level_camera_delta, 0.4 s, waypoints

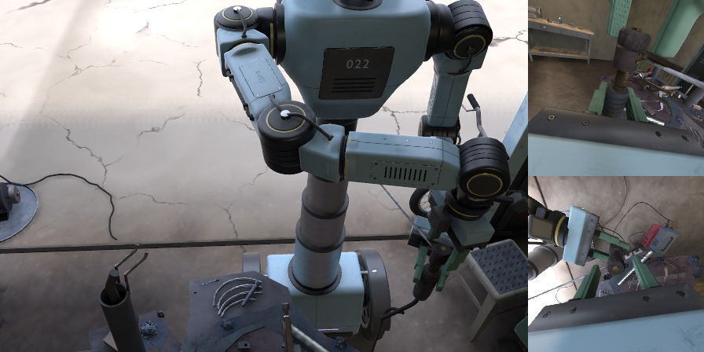R 320 701 478, 0 100 0, 21 0 -98, 58. L 314 789 466, -41 11 -91, -91 -1 41, 33. Camera 989, 0 73 68, 100 0 0

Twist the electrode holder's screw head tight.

R500500501499475500460 L500499500500500500467
